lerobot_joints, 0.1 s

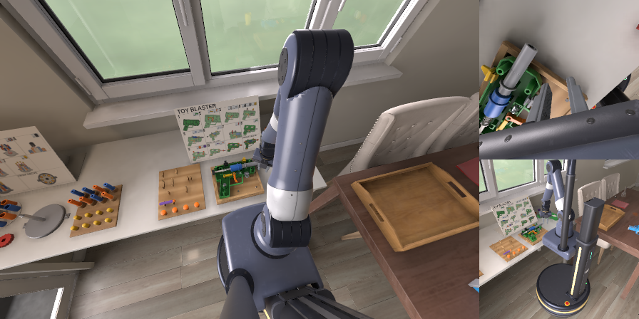R joints 12 36 121 1 24 23, 349 -61 831, 0 0 -100, -58 -82 0, 26. Torso joints 507. Base. Head -13 58. Camera 8 138 1519, 52 -12 -85, -23 -97 0
{"j1.pos": 12.2, "j2.pos": 35.9, "j3.pos": 120.6, "j4.pos": 0.6, "j5.pos": 23.5, "j6.pos": 22.5, "grip.pos": 23, "t1.pos": 507.5, "forward.pos": 0.0, "left.pos": 0.0, "turn_left.pos": 0.0, "pan.pos": -13.1, "tilt.pos": 58.0}

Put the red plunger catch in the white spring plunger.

{"j1.pos": 24.3, "j2.pos": 35.7, "j3.pos": 121.3, "j4.pos": -0.4, "j5.pos": 22.5, "j6.pos": -4.2, "grip.pos": 23, "t1.pos": 507.5, "forward.pos": 0.0, "left.pos": 0.1, "turn_left.pos": 0.0, "pan.pos": -13.1, "tilt.pos": 57.9}
